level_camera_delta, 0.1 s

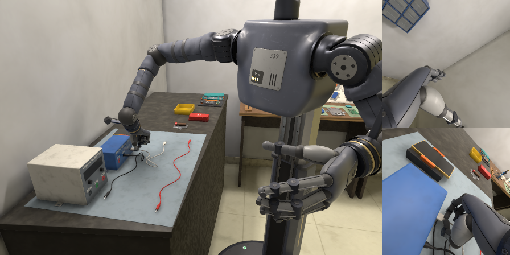R -253 575 1079, 1 100 -8, 22 8 97, 0, tips 17 38 107, 20 52 108, 7 45 63, -11 42 56, -22 41 52. L 115 224 356, -96 5 28, 27 -16 95, 96, tips 15 12 123, 21 -106 124, 4 -106 125, -13 -107 122, -28 -104 102. Base. Camera 603, -1 39 92, 100 2 0

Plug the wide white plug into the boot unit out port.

R495500501500500500500t502511494i501489493m500500500r500500500l500500500 L499500500 B500500500
